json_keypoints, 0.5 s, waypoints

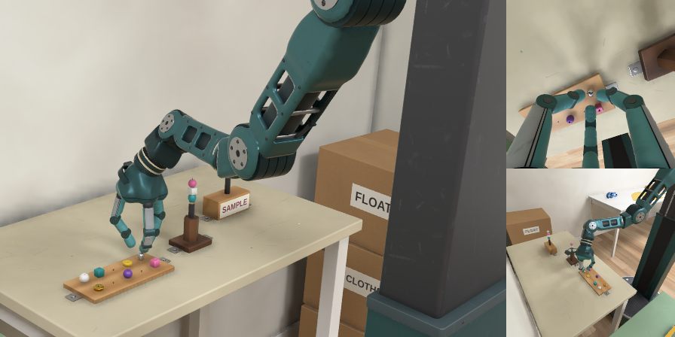R 574 -62 50, 0 0 -100, -80 -59 0, 21, tips 0 -19 153, 16 9 153, -16 9 152. Base. Camera -578 921 740, 63 -71 -33, -73 -68 7
{"arm": {"points": [574.1, -61.3, 169.6, 590.1, -49.4, 49.5, 557.1, -73.8, 49.7], "thumb": [0.0, -18.5, 152.6], "index": [16.5, 9.5, 152.6], "middle": [-16.4, 9.4, 152.4]}, "base": [0.0, 0.0, 0.000]}

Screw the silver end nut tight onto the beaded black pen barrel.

{"arm": {"points": [575.0, -60.9, 144.7, 591.0, -49.0, 24.6, 557.9, -73.4, 24.8], "index": [16.8, 9.1, 152.5], "middle": [-15.7, 9.2, 152.2]}, "base": [-0.1, 0.0, 0.000]}
